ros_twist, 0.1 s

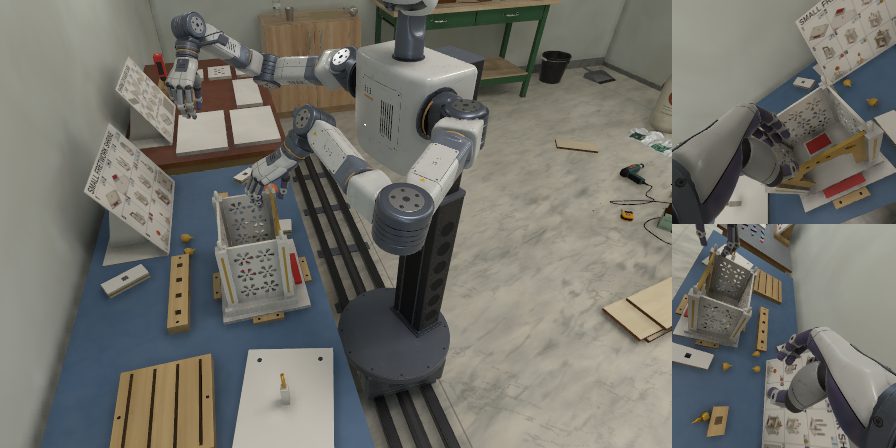R 499 -380 388, 0 1 -100, 64 77 0, 42, tips 15 18 124, 24 75 126, 6 75 125, -10 40 66, -22 40 59. L 453 1 296, 1 -10 -100, -95 32 -4, 35, tips 15 -22 124, 21 -72 126, 4 -72 125, -13 -73 122, -28 -75 109. Base. Camera 764 817 895, -41 -67 -63, -85 53 -1

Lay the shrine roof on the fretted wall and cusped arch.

right_twist: {linear: {x: 0.000, y: 0.000, z: 0.000}, angular: {x: 0.00, y: 0.00, z: 0.00}}
right_gripper: {position: 0.042}
right_thumb: {thumb_x: 0.000, thumb_y: 0.000, thumb_z: 0.000}
right_index: {index_x: 0.000, index_y: 0.000, index_z: 0.000}
right_middle: {middle_x: 0.000, middle_y: 0.000, middle_z: 0.000}
right_ring: {ring_x: 0.000, ring_y: 0.000, ring_z: 0.000}
right_little: {little_x: 0.000, little_y: 0.000, little_z: 0.000}
left_twist: {linear: {x: 0.147, y: 0.144, z: 0.006}, angular: {x: -0.39, y: 0.03, z: 0.56}}
left_gripper: {position: 0.036}
left_thumb: {thumb_x: 0.000, thumb_y: 0.000, thumb_z: 0.000}
left_index: {index_x: 0.000, index_y: 0.000, index_z: 0.000}
left_middle: {middle_x: 0.000, middle_y: 0.000, middle_z: 0.000}
left_ring: {ring_x: 0.000, ring_y: 0.000, ring_z: 0.000}
left_little: {little_x: 0.000, little_y: 0.000, little_z: 0.000}
cmd_vel: {linear: {x: 0.000, y: 0.000}, angular: {z: 0.00}}
